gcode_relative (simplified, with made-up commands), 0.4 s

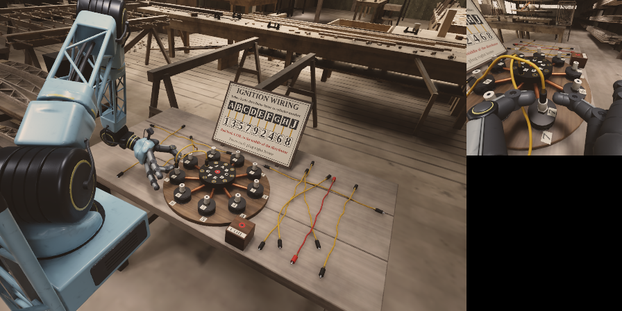R 570 122 962, 19 -93 -31, -98 -20 -1, 29, tips 0 -27 157, 30 124 157, 0 25 160, -30 125 157. Base. Camera -124 -454 1621, 75 35 -56, 46 -88 6

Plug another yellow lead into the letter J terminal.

G91 G1 X0.1 Y-0.4 Z-2.7 A20.4 B4.2 C1.0 S28.2
